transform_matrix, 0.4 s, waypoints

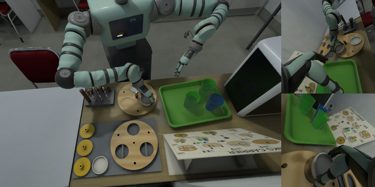R 461 -8 62, 0 0 -100, 89 45 0, 72, tips 13 -5 105, 18 79 105, 3 80 105. L 433 198 204, 0 0 -100, -49 87 0, 81, tips 13 10 103, 18 -89 104, 3 -89 105. Base. Camera 829 -149 756, -51 14 -85, 33 94 -4
right matrix: -0.447 0.895 0.002 0.461 0.895 0.447 -0.001 -0.008 -0.002 0.001 -1.000 0.062; gripper: 0.072; thumb: 0.013 -0.005 0.105; index: 0.018 0.079 0.105; middle: 0.003 0.080 0.105
left matrix: -0.870 -0.494 -0.003 0.433 -0.494 0.870 0.002 0.198 0.002 0.003 -1.000 0.204; gripper: 0.081; thumb: 0.013 0.010 0.103; index: 0.018 -0.089 0.104; middle: 0.003 -0.089 0.105
base: 0.000 0.000 0.000

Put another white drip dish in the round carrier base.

right matrix: -0.449 0.894 0.000 0.456 0.894 0.449 0.002 -0.004 0.002 0.000 -1.000 0.052; gripper: 0.057; thumb: 0.013 0.008 0.108; index: 0.017 0.068 0.106; middle: 0.003 0.075 0.105
left matrix: -0.870 -0.494 -0.003 0.433 -0.494 0.870 0.003 0.198 0.001 0.004 -1.000 0.204
base: 0.000 0.000 0.001
